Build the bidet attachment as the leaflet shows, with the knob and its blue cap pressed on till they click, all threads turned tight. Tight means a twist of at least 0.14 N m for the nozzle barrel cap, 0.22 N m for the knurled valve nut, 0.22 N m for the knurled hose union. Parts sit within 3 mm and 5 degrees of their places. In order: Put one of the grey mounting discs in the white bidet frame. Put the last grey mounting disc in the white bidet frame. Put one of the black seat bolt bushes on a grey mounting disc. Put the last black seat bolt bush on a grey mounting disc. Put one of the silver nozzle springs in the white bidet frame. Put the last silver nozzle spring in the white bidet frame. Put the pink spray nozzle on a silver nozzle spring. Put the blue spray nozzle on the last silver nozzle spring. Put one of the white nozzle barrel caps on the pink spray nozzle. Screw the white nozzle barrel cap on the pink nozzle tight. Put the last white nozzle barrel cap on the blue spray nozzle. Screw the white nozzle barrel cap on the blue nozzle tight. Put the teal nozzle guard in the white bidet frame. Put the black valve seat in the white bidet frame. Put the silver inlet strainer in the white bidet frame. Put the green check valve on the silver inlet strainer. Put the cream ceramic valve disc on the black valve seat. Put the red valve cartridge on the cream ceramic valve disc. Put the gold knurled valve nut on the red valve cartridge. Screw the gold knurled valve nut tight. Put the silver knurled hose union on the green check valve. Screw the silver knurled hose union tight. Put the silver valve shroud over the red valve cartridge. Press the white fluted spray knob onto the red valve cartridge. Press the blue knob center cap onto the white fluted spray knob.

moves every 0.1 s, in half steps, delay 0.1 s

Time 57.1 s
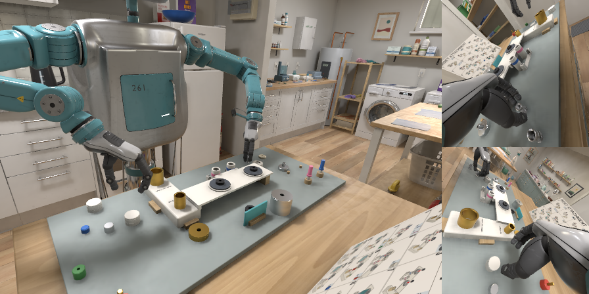C523 R450579372502600500600498500048t515515625i524578626m506578626e355516365 L532599464499600496508504600027t515474625i524432626m506432626e532527557

Lt500495500i500507500m500506500
Lt500495500i500507500m500506500
Lt500495500i500507500m500506500
Lt500498499i500503499m500502499
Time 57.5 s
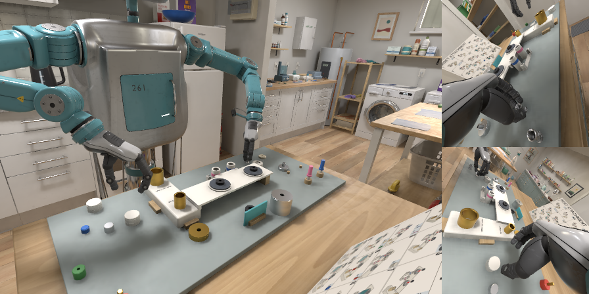C523 R450579372502600500600498500048t515515625i524578626m506578626e355516365 L532599464499600496508504600013t515468625i524441626m506440626e532527557

L500502500t501494498i499504498m500502498
Lt501491497i499504498m500503498
hold
L500492500
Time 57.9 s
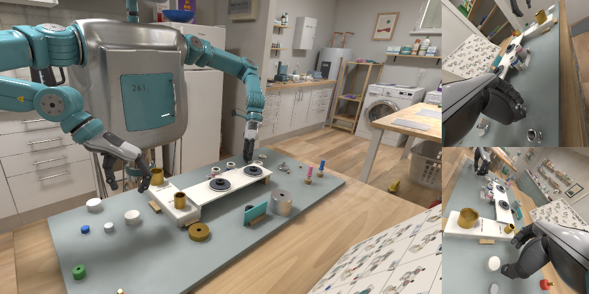C523 R450579372502600500600498500048t515515625i524578626m506578626e355516365 L532599464499600496508504600011t515468625i524443626m507441625e532527557

L499480499500498500500
L496466493500492500500
L492450483500484500500
L484442466501478499500
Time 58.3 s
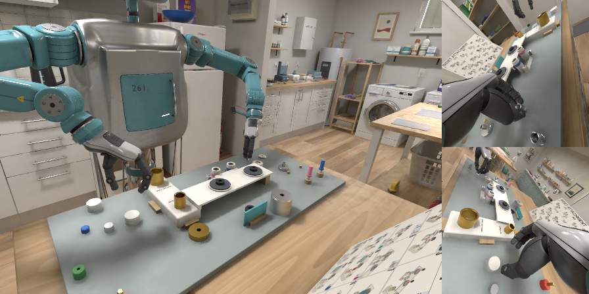C523 R450579372502600500600498500048t515515625i524578626m506578626e355516365 L531595463499600496505504600010t515467624i524443626m507441626e532525557

L473440446501474499500
L464446429500470500500
L462456420500468500500
L457468416500468500500e517554397
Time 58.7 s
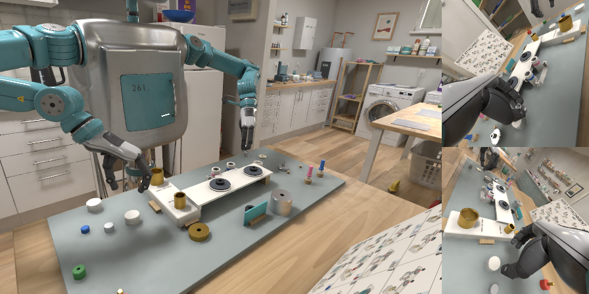C523 R450579372502600500600498500048t515515625i524578626m506578626e355516365 L526583453500600497486503599010t515467624i524443626m507441626e535530550

L455480413500470500500
L459494423500472500500
L468508439500476500500
L478516460499484499500
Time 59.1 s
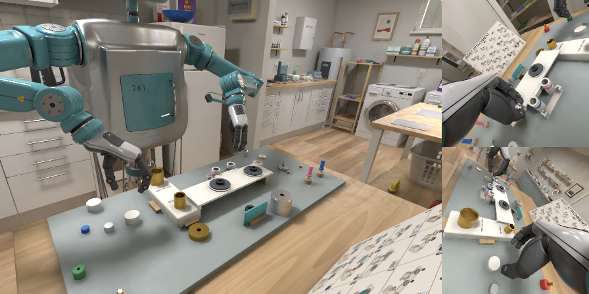C523 R450579372502600500600498500048t515515625i524578626m506578626e355516365 L516578435501600497464503593010t515467624i524443626m507441626e536541526

L489518483
L497514497500498500500
hold
hold
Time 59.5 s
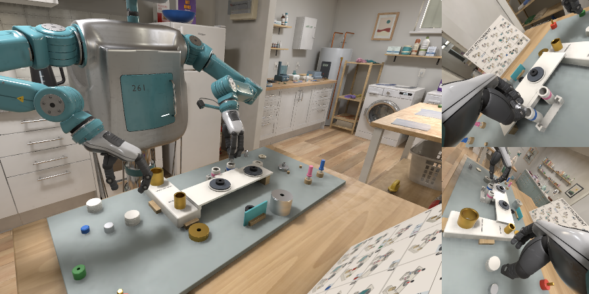C523 R450579372502600500600498500048t515515625i524578626m506578626e355516365 L514582429501600497457504590010t515467624i524443626m507441626e534546519

hold
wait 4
L500502500
L499504501
L499506501
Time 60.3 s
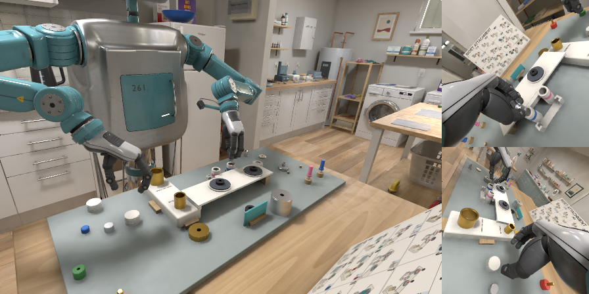C523 R450579372502600500600498500048t515515625i524578626m506578626e355516365 L514582429501600497457504590010t515467624i524443626m507441626e534546519

L497506500
L500508500
L500508500
L500508500
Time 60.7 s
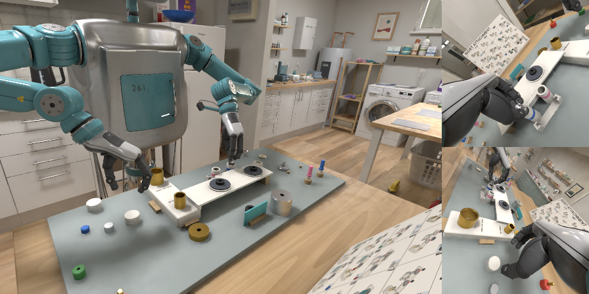C523 R450579372502600500600498500048t515515625i524578626m506578626e355516365 L513584430501600497457504590010t515467624i524443626m507441626e533547519

L500510500
L500510500
L500510500
L500510500
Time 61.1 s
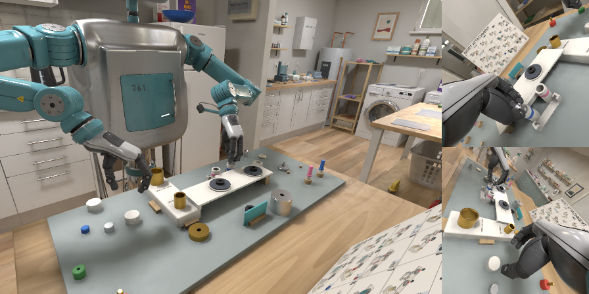C523 R450579372502600500600498500048t515515625i524578626m506578626e355516365 L513586430501600497457504590010t515467624i524443626m507441626e533548520

hold
L500502500
hold
Lt502493498i499505498m499504498
hold
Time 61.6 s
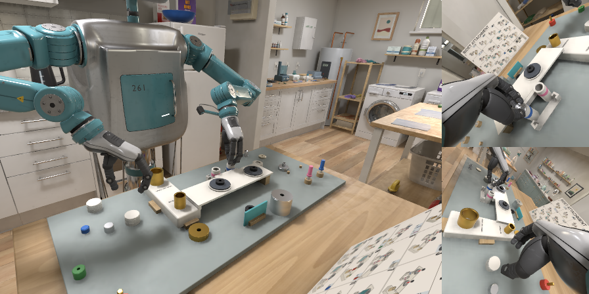C523 R450579372502600500600498500048t515515625i524578626m506578626e355516365 L513587430501600497457504590010t515467624i524443626m507441626e533548520

Lt502494499i499504499
Lt500497500i499501500m500501500
Lt499500500i500499500m501499500
Lt499501500i500499500m501498501
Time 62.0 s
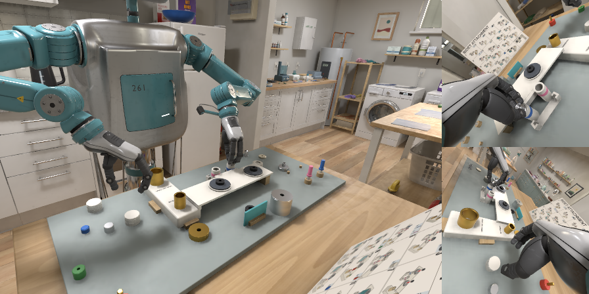C523 R450579372502600500600498500048t515515625i524578626m506578626e355516365 L513587430501600497457504590011t515468625i524442626m506442625e533548520

Lt500501499i500498500m501497500
Lt500502499i500498500m500497500
Lt500504500i500495500m500495500
Lt500508500i500490499m500492500
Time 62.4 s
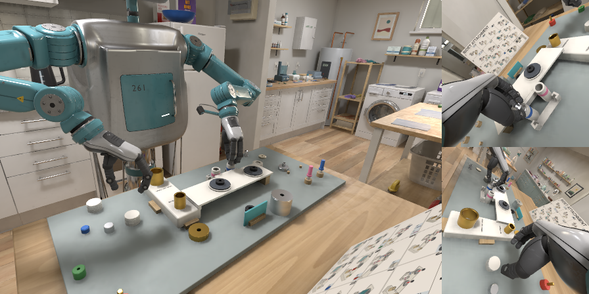C523 R450579372502600500600498500048t515515625i524578626m506578626e355516365 L513587430501600497457504590016t515469624i524440626m507438625e533548520

Lt500505501
Lt500503500i500495500
hold
hold
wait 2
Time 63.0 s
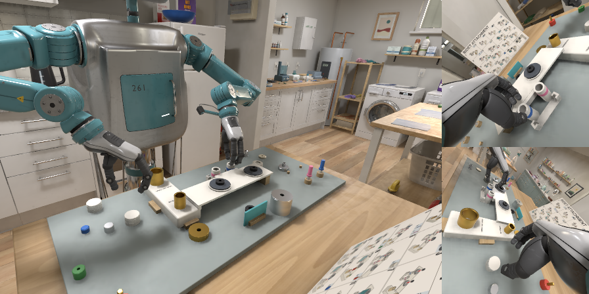C523 R450579372502600500600498500048t515515625i524578626m506578626e355516365 L513587430501600497457504590029t515475624i524431626m507431626e533548520

hold
L500498500
L500494500
L503486506
L507478516
L514478537500502500500
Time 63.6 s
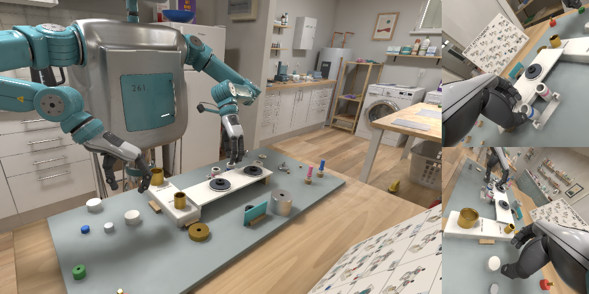C523 R450579372502600500600498500048t515515625i524578626m506578626e355516365 L514585430501600497457504590029t515475624i524431626m507431626e533548520

L523486561
L530498582500504500500e508454598
L535504594500506500500
L538510600501506501500
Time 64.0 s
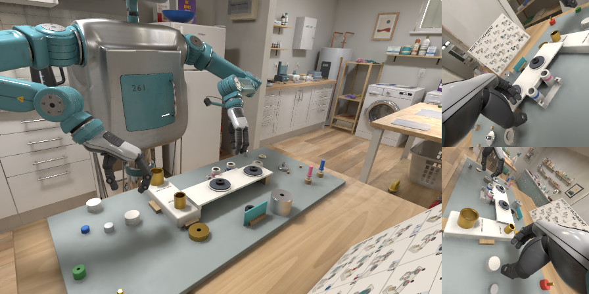C523 R450579372502600500600498500048t515515625i524578626m506578626e355516365 L519582445502600496459504591029t515475624i524431626m507431626e535541534

L538516600501504501500
L537522598500504500500
L535526597500506500500
L531530581
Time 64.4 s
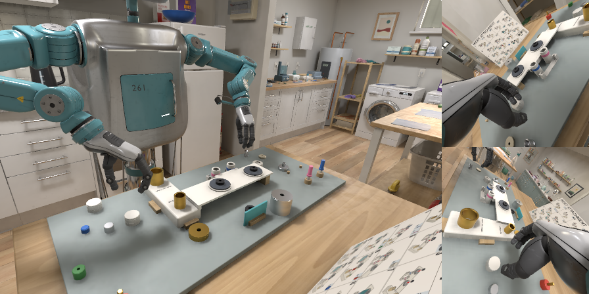C523 R450579372502600500600498500048t515515625i524578626m506578626e355516365 L527586466501600496463504593029t515475624i524431626m507431626e531525559

L523532561500502500500
L514530534500502500500
L505522511
L501512501
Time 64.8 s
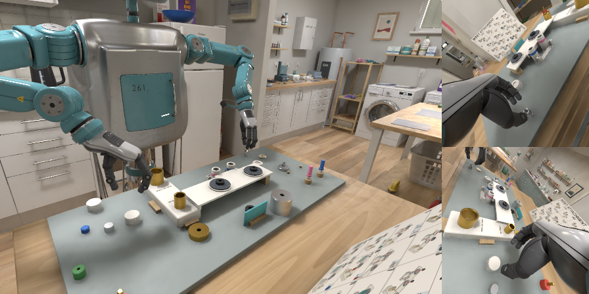C523 R450579372502600500600498500048t515515625i524578626m506578626e355516365 L532592477501600496465504594029t515475624i524431626m507431626e527514568

L500506500
hold
hold
hold
L500508500
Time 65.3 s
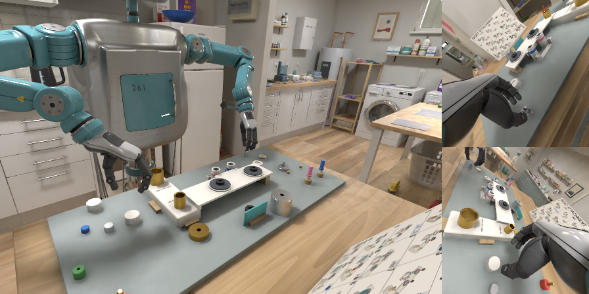C523 R450579372502600500600498500048t515515625i524578626m506578626e355516365 L532594477501600496465504593029t515475624i524431626m507431626e527515568

L500516500
L500520500
L503518500
L501516501
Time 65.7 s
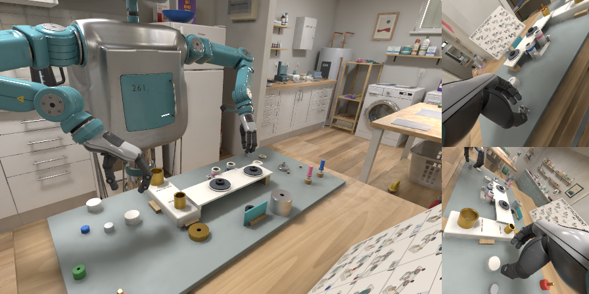C523 R450579372502600500600498500048t515515625i524578626m506578626e355516365 L532596477501600496465504594029t515475624i524431626m507431626e527517567

L500514500
L500510500
hold
L500502500
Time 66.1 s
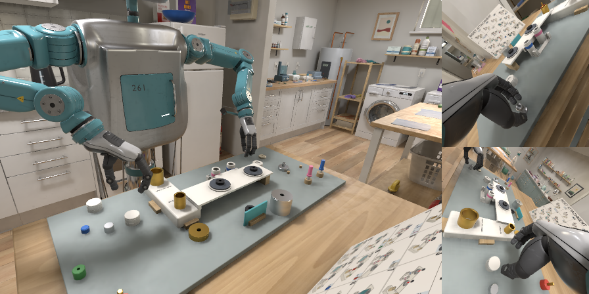C523 R450579372502600500600498500048t515515625i524578626m506578626e355516365 L532599478501600496465504593029t515475624i524431626m507431626e527518567

hold
L500500500
hold
Lt500497500i499504500m499503500
Lt500495500i500507500m499506500
Lt500495500
Lt500495500i500507500m500506500
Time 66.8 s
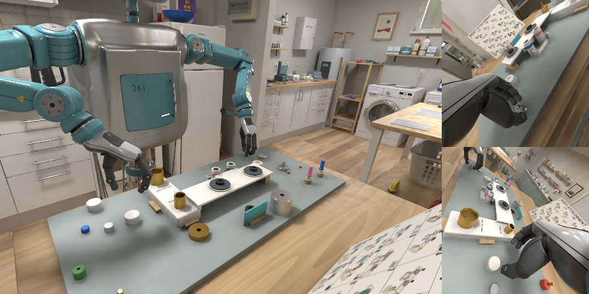C523 R450579372502600500600498500048t515515625i524578626m506578626e355516365 L532600478501600496465504593024t515473624i524435626m506433626e527519567

Lt500496500i500507500m500506500
Lt500496500i500507500m500506500
Lt500498500m500506499
Lt500501500i499501499m500506500
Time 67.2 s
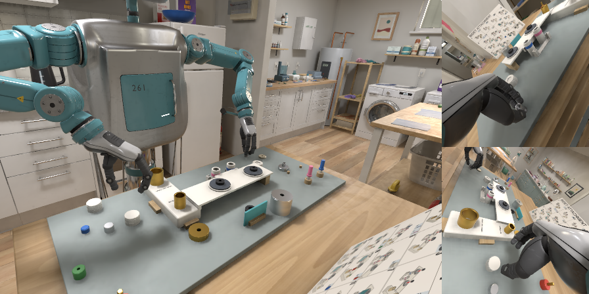C523 R450579372502600500600498500048t515515625i524578626m506578626e355516365 L532600477501600496465504593012t515469625i524442626m506441626e527518567

Lt501495499i499504499m500501499
Lt501491497i499505498m500501498
L500498500t501492498i499504499m500500499
L500488500m500501499
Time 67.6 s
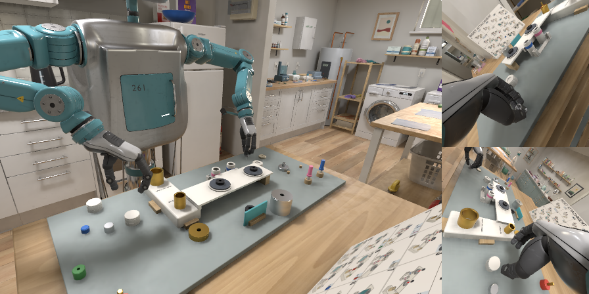C523 R450579372502600500600498500048t515515625i524578626m506578626e355516365 L532600477501600496465504593011t515469625i524444626m506443626e527518567

L499474496t501495499m500502499
L492458483
L481448466501498501500
L470448443
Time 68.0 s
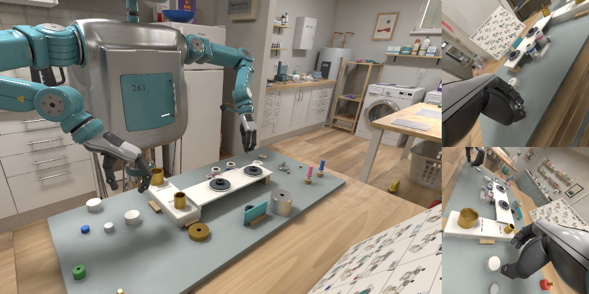C523 R450579372502600500600498500048t515515625i524578626m506578626e355516365 L531594476502600496465504593011t515468624i524444626m506442625e528517567

L462452426500498500500
R500500500 L457460416500496500500e529568427
L455468413500496500500t501494499e530572407
L452474410500496500500e523572394
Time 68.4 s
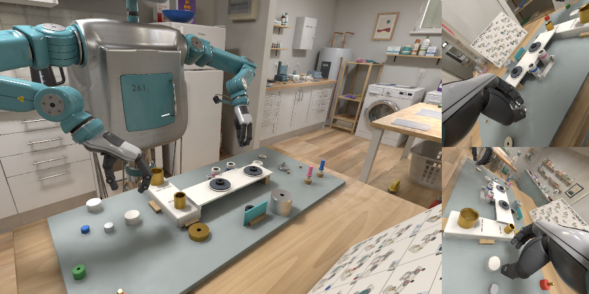C523 R450579372502600500600498500048t515515625i524578626m506578626e355516365 L524584461501600497462503593011t515468624i524444626m506442625e532527556

L453480409t501493498e513566384
L453484409499496499500e505556378
L453488409
L453492409500496500500m500503499
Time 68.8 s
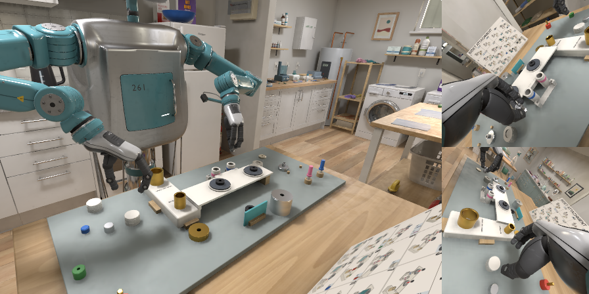C523 R450579372502600500600498500048t515515625i524578626m506578626e355516365 L513579442501600497460503592010t515468624i524444626m506442625e535542531

L453498412i499505498
L462506426499498499500t501493498
L470514446499498499500
L484516469
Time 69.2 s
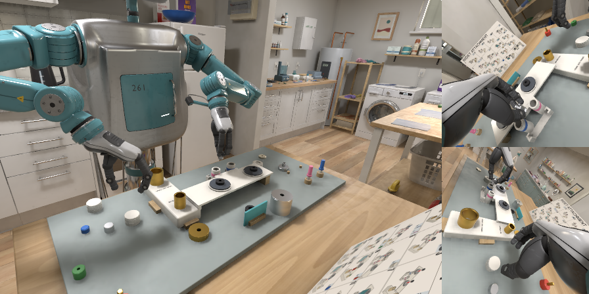C523 R450579372502600500600498500048t515515625i524578626m506578626e355516365 L504578425501600497458503591010t514468624i524444626m506442625e531549508

L495516489
hold
hold
L500500500
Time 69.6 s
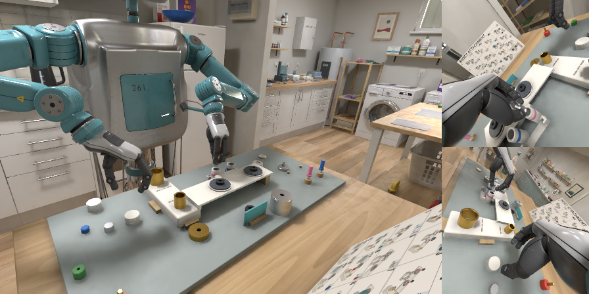C523 R450579372502600500600498500048t515515625i524578626m506578626e355516365 L501582419502600497457504590010t514468624i524444626m506442625e529551504

hold
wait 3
L500502500499500501500
L499506499499500504500
L499508499
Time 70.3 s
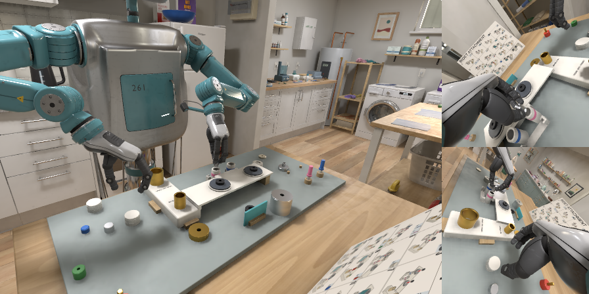C523 R450579372502600500600498500048t515515625i524578626m506578626e355516365 L501582419501600496457504590010t514468624i524444626m506442625e529551504

L501508499
L500508500
L500508500
L500508500
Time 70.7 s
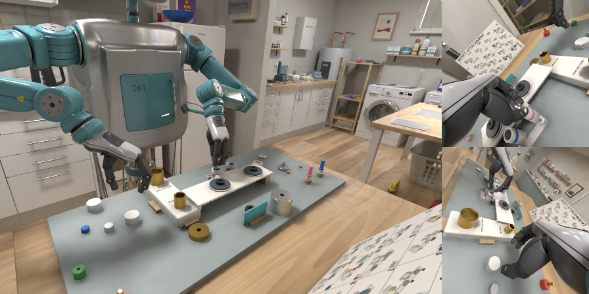C523 R450579372502600500600498500048t515515625i524578626m506578626e355516365 L501584419500600496457504590010t514468624i524444626m506442625e528552505

L500510500
L500510500
L500510500
L500508500
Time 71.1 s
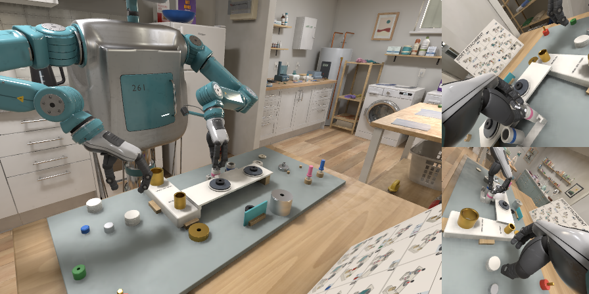C523 R450579372502600500600498500048t515515625i524578626m506578626e355516365 L501586419500600496457504590010t514468624i524444626m506442625e528552505

L500506500
hold
hold
Lt502493498i500504499
hold
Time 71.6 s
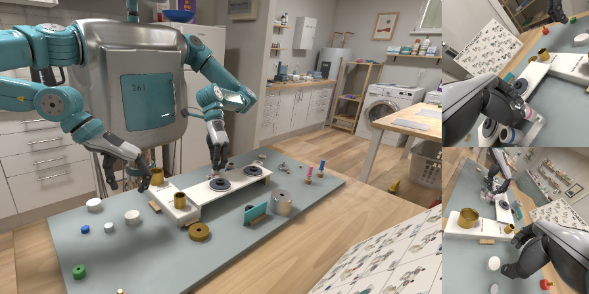C523 R450579372502600500600498500048t515515625i524578626m506578626e355516365 L501587419500600496457504590010t514468624i524444626m506442625e527553506

Lt501494498i499503499
Lt500498500i499501500m500501500
Lt500501500i499500500m500499500
Lt500501500i500499500
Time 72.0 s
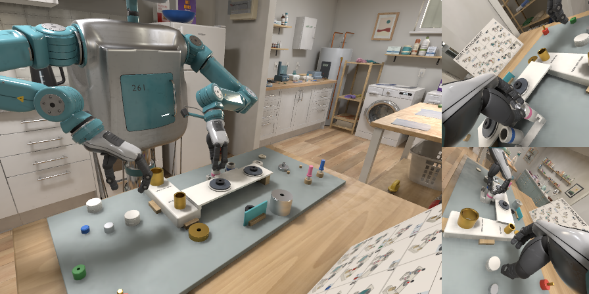C523 R450579372502600500600498500048t515515625i524578626m506578626e355516365 L501587419500600496457504590010t515468624i525444626m506442625e527553506

Lt500502500i500498500m500498500
Lt500502500m500497500
Lt500504500i500495499m500494500
Lt500505500i500491499m500493500
